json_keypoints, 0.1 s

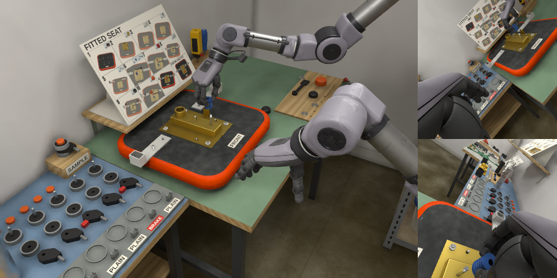R 641 -210 182, 0 0 -100, 70 71 0, 19, tips 15 28 124, 22 61 125, 5 64 125, -12 43 56, -28 40 51. L 475 325 325, 6 7 -100, -74 67 0, 96, tips 15 12 123, 26 -105 124, 5 -106 125, -16 -106 122, -40 -102 103. Base. Camera 567 899 893, 5 -78 -62, -100 -5 -3
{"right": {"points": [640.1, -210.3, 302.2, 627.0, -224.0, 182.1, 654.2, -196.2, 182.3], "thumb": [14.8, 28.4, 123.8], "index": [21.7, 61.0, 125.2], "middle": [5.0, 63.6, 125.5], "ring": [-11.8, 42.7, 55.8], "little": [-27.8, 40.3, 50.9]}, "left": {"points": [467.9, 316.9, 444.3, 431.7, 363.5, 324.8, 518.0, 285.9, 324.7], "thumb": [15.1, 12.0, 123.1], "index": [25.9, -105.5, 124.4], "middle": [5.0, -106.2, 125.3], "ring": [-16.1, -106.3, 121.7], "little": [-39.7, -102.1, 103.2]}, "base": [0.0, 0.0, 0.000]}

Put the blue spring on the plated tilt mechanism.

{"right": {"points": [637.2, -208.9, 298.2, 629.9, -216.8, 178.1, 646.6, -199.8, 178.4], "thumb": [15.7, 44.3, 119.0], "index": [20.9, 53.7, 122.9], "middle": [5.0, 54.6, 121.9], "ring": [-11.6, 42.8, 55.7], "little": [-27.4, 39.6, 51.5]}, "left": {"thumb": [15.0, 11.9, 123.1], "index": [25.9, -105.4, 124.4], "little": [-39.7, -102.0, 103.2]}, "base": [0.1, -0.2, 0.000]}
